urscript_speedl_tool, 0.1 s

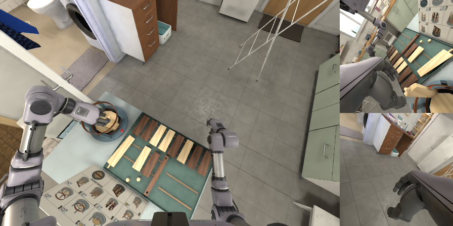R 265 791 196, 0 100 0, -4 0 100, 41, tips 15 19 124, 23 75 125, 5 75 125, -11 40 66, -27 38 59. L -342 567 194, 3 95 30, -88 -12 47, 50, tips 15 -14 124, 23 -79 125, 5 -79 125, -11 -40 66, -27 -38 59. Base. Head 0 69. Camera 856, 0 93 36, 100 0 0

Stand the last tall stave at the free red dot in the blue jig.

speedl(in_tool([0.000, 0.000, 0.000, 0.00, 0.00, 0.00]), a=5) # right
rq_move(147) # right
set_thumb([0.000, 0.000, 0.000]) # right
set_index([0.000, 0.000, 0.000]) # right
set_middle([0.000, 0.000, 0.000]) # right
set_ring([0.000, 0.000, 0.000]) # right
set_little([0.000, 0.000, 0.000]) # right
speedl(in_tool([0.000, 0.000, 0.000, 0.00, 0.00, 0.00]), a=5) # left
rq_move(121) # left
set_thumb([0.000, 0.000, 0.000]) # left
set_index([0.000, 0.000, 0.000]) # left
set_middle([0.000, 0.000, 0.000]) # left
set_ring([0.000, 0.000, 0.000]) # left
set_little([0.000, 0.000, 0.000]) # left
set_base([-0.019, 0.031, 0.09])
set_head([0.00, 0.00])
